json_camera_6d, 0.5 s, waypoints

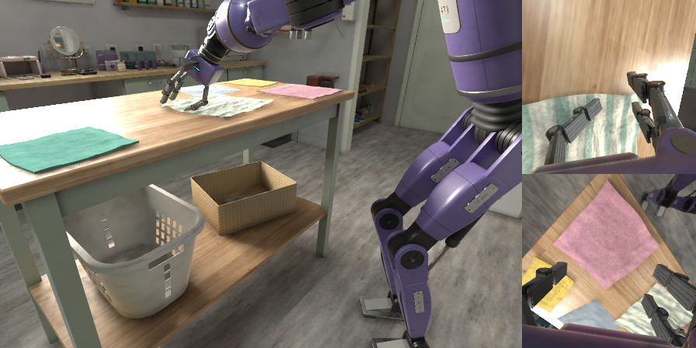R 148 -514 1170, 0 91 41, -7 41 -91, 128. L -239 -207 920, -57 67 46, -78 -62 -7, 73. Camera 1063, 1 -91 -41
{"right": {"position": [0.148, -0.514, 1.170], "rotation": [0.997, 0.034, -0.065, -0.073, 0.413, -0.908], "gripper": 0.128}, "left": {"position": [-0.239, -0.207, 0.920], "rotation": [-0.241, 0.402, -0.883, -0.783, -0.619, -0.068], "gripper": 0.073}}

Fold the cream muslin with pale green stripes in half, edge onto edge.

{"right": {"position": [0.102, -0.492, 1.146], "rotation": [0.903, 0.183, -0.390, -0.430, 0.370, -0.824], "gripper": 0.119}, "left": {"position": [-0.238, -0.231, 0.910], "rotation": [-0.245, 0.400, -0.883, -0.792, -0.608, -0.055], "gripper": 0.072}}
